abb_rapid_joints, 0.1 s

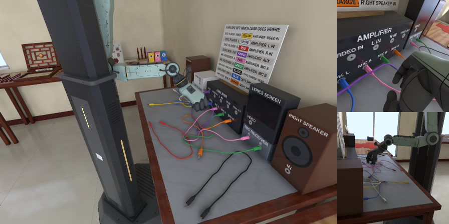R joints 54 -19 109 -19 -58 66, 285 -330 864, 34 -3 -94, -30 -95 -8, 9, tips 22 37 129, 24 76 130, 8 52 89, -13 48 80. Torso joints 803. Base. Camera -483 -677 1310, 70 52 -49, 56 -82 -6
MoveAbsJ [54.0,-18.6,108.8,-18.9,-57.8,66.0], vmax, fine, tool0;
g_MoveTo 8.7;
Set_thumb [22.2,36.5,128.6];
Set_index [23.6,76.3,130.4];
Set_middle [7.6,52.4,89.4];
Set_ring [-13.4,48.4,79.9];
Set_torso [802.7];
Set_base [0.0,0.0,0.0];

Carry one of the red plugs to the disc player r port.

MoveAbsJ [59.4,-21.2,111.1,-8.7,-53.8,47.9], vmax, fine, tool0;
g_MoveTo 8.5;
Set_thumb [22.7,36.2,129.0];
Set_index [23.5,76.5,130.5];
Set_middle [7.4,52.4,89.7];
Set_ring [-13.4,48.8,79.5];
